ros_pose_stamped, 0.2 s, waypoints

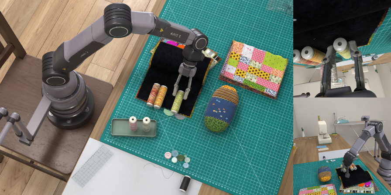R 428 89 30, 3 -64 -77, 100 5 -1, 24. Camera 586 -585 1550, -16 37 -92, 92 39 0
pose: {position: {x: 0.4278, y: 0.0888, z: 0.0298}, orientation: {x: 0.648, y: 0.682, z: -0.236, w: 0.243}}
gripper: {position: 0.0241}

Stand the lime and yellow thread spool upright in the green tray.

pose: {position: {x: 0.4210, y: 0.0819, z: 0.0897}, orientation: {x: 0.711, y: 0.646, z: -0.142, w: 0.239}}
gripper: {position: 0.0153}
